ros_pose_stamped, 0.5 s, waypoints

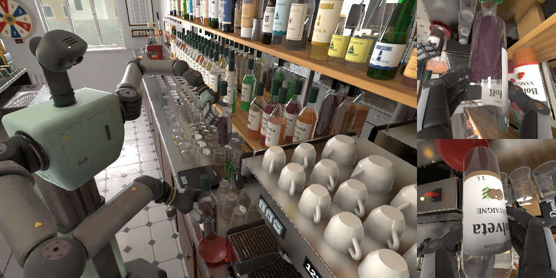R 517 116 185, 68 47 -56, -57 82 1, 62, tips 0 -42 145, 23 39 147, 0 37 147, -23 30 146. L 413 459 385, 76 -28 -59, 41 91 10, 62, tips 0 41 144, 23 -38 146, 0 -38 146, -23 -38 146. Camera 776 -425 850, -38 77 -52, 90 44 0
right_pose: {position: {x: 0.5165, y: 0.1158, z: 0.1851}, orientation: {x: -0.260, y: 0.843, z: 0.142, w: 0.448}}
right_gripper: {position: 0.0615}
right_thumb: {thumb_x: 0.0000, thumb_y: -0.0424, thumb_z: 0.1447}
right_index: {index_x: 0.0230, index_y: 0.0394, index_z: 0.1468}
right_middle: {middle_x: 0.0000, middle_y: 0.0369, middle_z: 0.1466}
right_ring: {ring_x: -0.0230, ring_y: 0.0300, ring_z: 0.1464}
left_pose: {position: {x: 0.4126, y: 0.4586, z: 0.3853}, orientation: {x: 0.211, y: 0.867, z: -0.053, w: 0.449}}
left_gripper: {position: 0.0620}
left_thumb: {thumb_x: 0.0000, thumb_y: 0.0414, thumb_z: 0.1445}
left_index: {index_x: 0.0230, index_y: -0.0385, index_z: 0.1464}
left_middle: {middle_x: 0.0000, middle_y: -0.0383, middle_z: 0.1462}
left_ring: {ring_x: -0.0230, ring_y: -0.0381, ring_z: 0.1463}

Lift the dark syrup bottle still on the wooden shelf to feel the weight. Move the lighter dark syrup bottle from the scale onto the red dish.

right_pose: {position: {x: 0.5431, y: 0.0884, z: 0.1606}, orientation: {x: -0.244, y: 0.849, z: 0.128, w: 0.451}}
right_gripper: {position: 0.0469}
right_thumb: {thumb_x: 0.0000, thumb_y: -0.0079, thumb_z: 0.1359}
right_index: {index_x: 0.0230, index_y: 0.0160, index_z: 0.1424}
right_middle: {middle_x: 0.0000, middle_y: 0.0144, middle_z: 0.1425}
right_ring: {ring_x: -0.0230, ring_y: 0.0153, ring_z: 0.1431}
left_pose: {position: {x: 0.4327, y: 0.3894, z: 0.3528}, orientation: {x: 0.379, y: 0.829, z: -0.085, w: 0.402}}
left_gripper: {position: 0.0475}
left_thumb: {thumb_x: 0.0000, thumb_y: 0.0076, thumb_z: 0.1348}
left_index: {index_x: 0.0230, index_y: -0.0173, index_z: 0.1424}
left_middle: {middle_x: 0.0000, middle_y: -0.0172, middle_z: 0.1422}
left_ring: {ring_x: -0.0230, ring_y: -0.0170, ring_z: 0.1423}
